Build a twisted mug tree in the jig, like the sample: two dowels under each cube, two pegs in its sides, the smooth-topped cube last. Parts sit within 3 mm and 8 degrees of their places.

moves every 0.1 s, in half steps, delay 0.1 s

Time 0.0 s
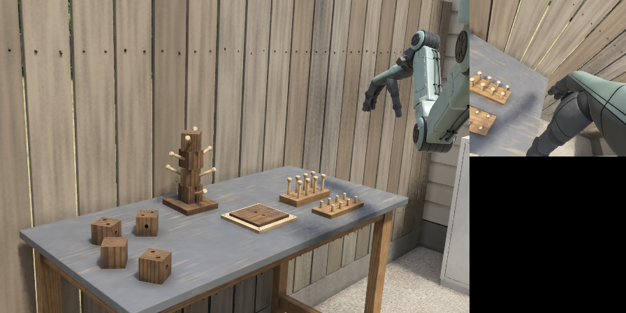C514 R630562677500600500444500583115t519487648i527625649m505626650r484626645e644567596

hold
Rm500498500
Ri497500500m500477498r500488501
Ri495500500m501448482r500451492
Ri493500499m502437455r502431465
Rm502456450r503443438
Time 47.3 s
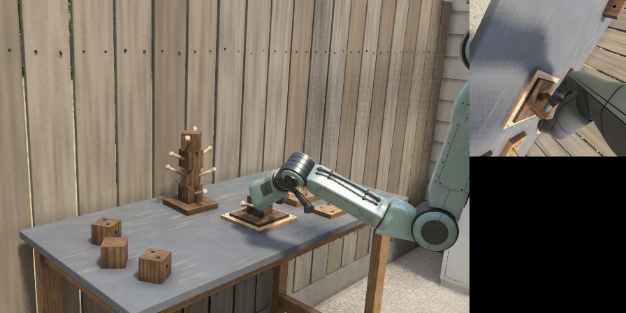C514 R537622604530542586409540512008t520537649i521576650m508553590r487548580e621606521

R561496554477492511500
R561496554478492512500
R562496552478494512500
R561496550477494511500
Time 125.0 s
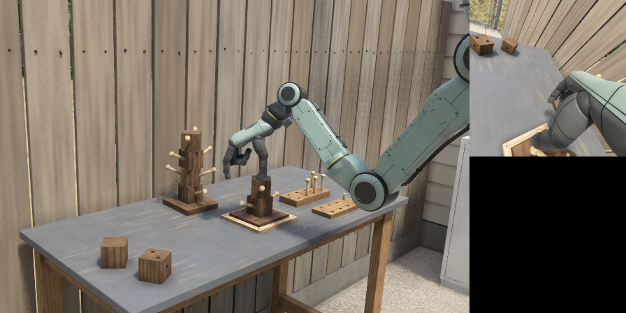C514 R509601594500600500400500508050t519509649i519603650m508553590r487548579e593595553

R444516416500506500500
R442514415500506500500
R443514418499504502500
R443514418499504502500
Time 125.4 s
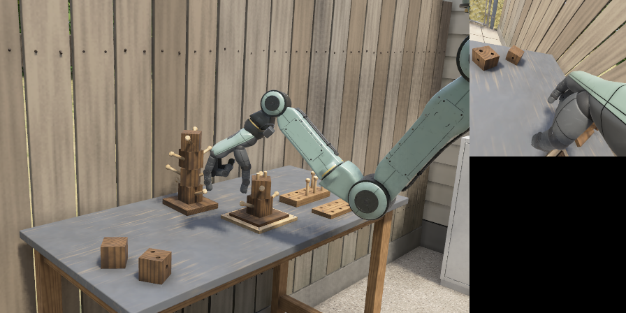C514 R497605576500600500401500512050t519509649i519603650m508553590r487548579e589597543

R446518417499506502500
R446518417499506502500
R447518415499506502500
R447518415500506500500
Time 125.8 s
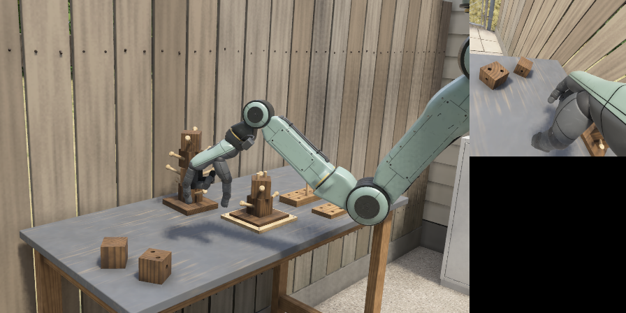C514 R484609557500600500401500516050t519509649i519603650m508553590r487548580e584597534

R446518417502506501500
R443516418501506503500
R444516416499506502500
R445518419499506502500
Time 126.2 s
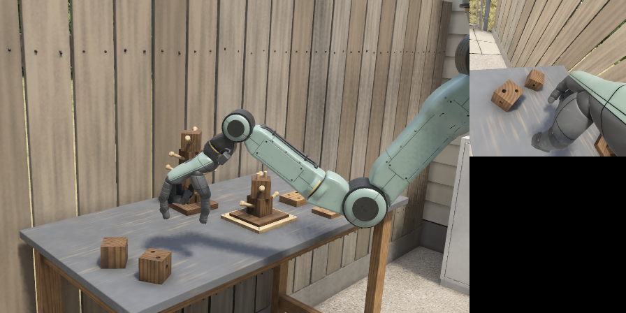C514 R472613539500600500402500521050t519508649i519603650m508553590r487548580e579595525

R445526421499506502500
R450536429
R464538447501502503500
R478532467501502503500
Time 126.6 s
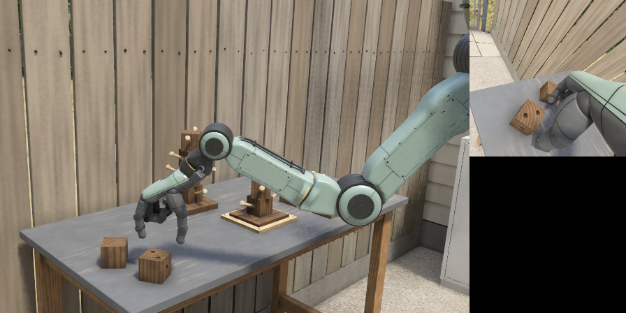C514 R460619522500600500403500525050t519509649i519603650m508553590r487548580e572591518

R491518485499502502500
R499506497
hold
hold
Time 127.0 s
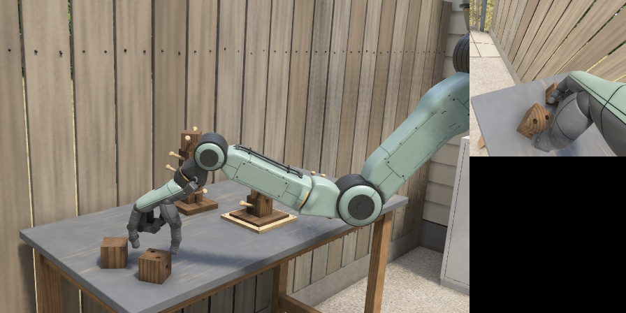C514 R458623519499600500403499526050t519508649i519603650m508553590r487548580e571590516

R499512502t500501500
R499524502t500504500i500497500
R499528502
R500526500t500504500i500497500
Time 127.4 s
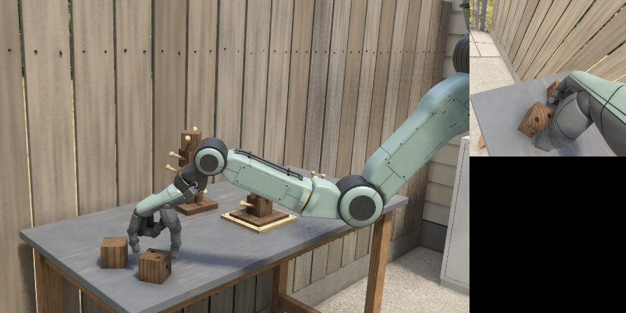C514 R458626519499600500403499526047t519511649i519602650m508553590r487548580e572591516

R500522500t500504500i500496500
R500516500t500504500i500496500
Rt500504500i500496500
Rt500504500i500495500
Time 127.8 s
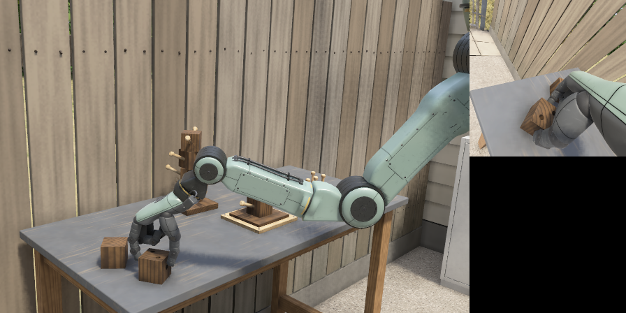C514 R458631519499600500403500526041t519515649i519597650m508553590r487548580e573591516

Rt500504500i500495500
Rt500504500i500494500
Rt500499500i500498500
Rt500506499i501493499m500500499r500500499
Rt501514498i502486498m500499496r500500496
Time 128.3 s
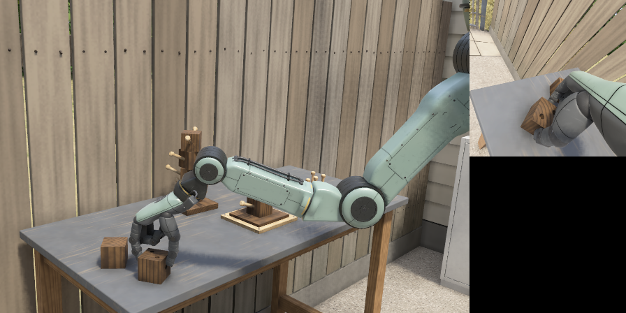C514 R458631519499600500403499526036t519517649i519592650m508553590r487548579e573591516

Rt502520497i503481497
Rm500500496r500500496
Rt501521497i502480496m500500496r500500497
R502496501500502500500m500500496r500500497
